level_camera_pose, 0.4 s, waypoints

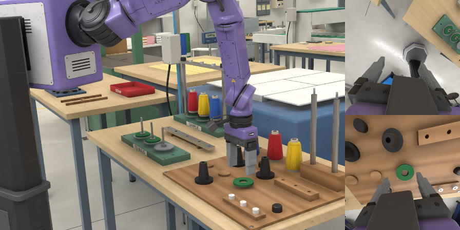R 170 476 1222, -1 100 0, 48 1 -88, 74. L -473 170 1759, 0 100 0, 81 0 -59, 94. Base. Camera 534, -1 25 97, 100 6 0
R543619555499600500548501412074 L382543690500600500581500441094 B500500500

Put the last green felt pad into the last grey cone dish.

R544628554500600500548500412074
